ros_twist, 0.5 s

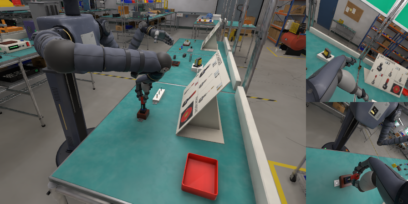R 474 -212 896, 1 1 -100, -74 67 0, 12, tips 16 33 124, 24 60 125, 7 60 125, -10 42 56, -22 42 51. L 473 307 1046, 40 -83 -40, -91 -42 -2, 96, tips 15 12 123, 21 -106 124, 4 -106 125, -13 -107 122, -28 -104 102. Base. Camera 654 -863 1284, -17 84 -51, 98 22 3

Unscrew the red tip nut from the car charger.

right_twist: {linear: {x: 0.001, y: 0.000, z: 0.001}, angular: {x: 0.01, y: 0.01, z: 1.38}}
right_gripper: {position: 0.010}
right_thumb: {thumb_x: 0.000, thumb_y: -0.028, thumb_z: 0.008}
right_index: {index_x: 0.002, index_y: 0.014, index_z: 0.004}
right_middle: {middle_x: 0.000, middle_y: 0.016, middle_z: 0.006}
right_ring: {ring_x: 0.000, ring_y: 0.000, ring_z: -0.001}
right_little: {little_x: 0.000, little_y: 0.000, little_z: 0.000}
left_twist: {linear: {x: 0.000, y: 0.000, z: 0.000}, angular: {x: 0.00, y: 0.00, z: 0.00}}
left_gripper: {position: 0.096}
left_thumb: {thumb_x: 0.000, thumb_y: 0.000, thumb_z: 0.000}
left_index: {index_x: 0.000, index_y: 0.000, index_z: 0.000}
left_middle: {middle_x: 0.000, middle_y: 0.000, middle_z: 0.000}
left_ring: {ring_x: 0.000, ring_y: 0.000, ring_z: 0.000}
left_little: {little_x: 0.000, little_y: 0.000, little_z: 0.000}
cmd_vel: {linear: {x: 0.000, y: 0.000}, angular: {z: 0.000}}
